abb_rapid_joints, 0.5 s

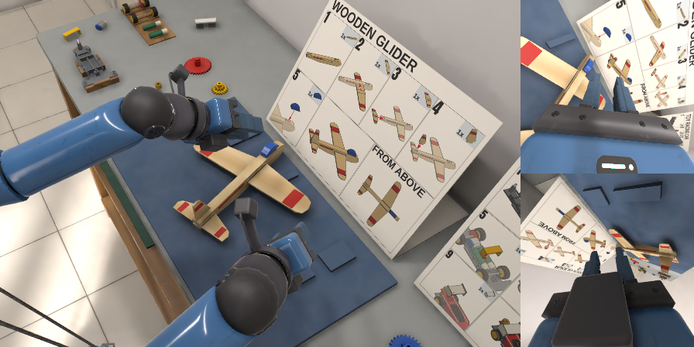R joints -8 -13 115 29 -55 101, 497 -68 132, 65 49 -58, -75 33 -57, 31. L joints -13 -7 114 -15 -55 -107, 556 156 148, 80 4 -60, 51 -55 65, 26. Torso joints 706. Base. Camera 217 -419 811, 35 55 -76, 85 -53 0
T_ROB_R: MoveAbsJ [-8.0,-12.8,115.3,28.9,-55.0,100.9], vmax, fine, tool0;
T_ROB_R: g_MoveTo 31.2;
T_ROB_L: MoveAbsJ [-12.9,-7.4,114.2,-15.2,-55.5,-107.2], vmax, fine, tool0;
T_ROB_L: g_MoveTo 26.0;
Set_torso [705.8];
Set_base [0.0,0.0,0.0];

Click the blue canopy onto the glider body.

T_ROB_R: MoveAbsJ [-8.1,-12.8,115.3,28.8,-55.0,100.9], vmax, fine, tool0;
T_ROB_L: MoveAbsJ [-9.4,-13.1,124.4,-1.6,-54.7,-98.0], vmax, fine, tool0;
Set_base [0.1,-0.1,0.0];
